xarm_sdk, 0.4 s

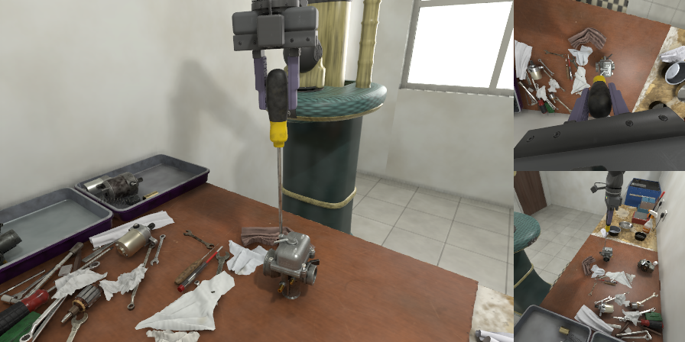R 542 239 346, -1 3 -100, -40 92 3, 33. Camera 924 499 437, -71 -57 -41, -61 79 -3
arm.set_servo_cartesian([542.1, 238.8, 345.7, 178.2, 0.0, -156.3])
arm.set_gripper_position(256)

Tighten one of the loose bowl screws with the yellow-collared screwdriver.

arm.set_servo_cartesian([540.2, 237.1, 349.7, 178.3, 0.5, -156.4])
arm.set_gripper_position(182)
